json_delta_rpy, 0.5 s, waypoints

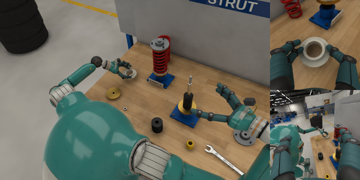R 318 -295 487, 11 99 -7, 99 -12 -12, 126, tips 0 -75 146, 12 74 147, -12 74 147. L 550 334 57, 60 -52 -61, -72 -68 -12, 65, tips 0 40 145, 12 -46 147, -12 -39 148. Base. Camera -118 -428 1076, 43 47 -77, 63 -76 -12

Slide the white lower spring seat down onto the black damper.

{"right": {"position": {"x": 0.0, "y": 0.0, "z": -0.1}}, "left": {"position": {"x": -6.4, "y": -73.9, "z": 150.1}, "rotation": {"roll": 0.2, "pitch": 0.0, "yaw": -4.0}, "grip": 0.40, "thumb": {"thumb_x": 0.0, "thumb_y": -22.7, "thumb_z": -4.8}, "index": {"index_x": 0.0, "index_y": -1.2, "index_z": 0.0}, "middle": {"middle_x": 0.0, "middle_y": 26.1, "middle_z": -4.4}}}
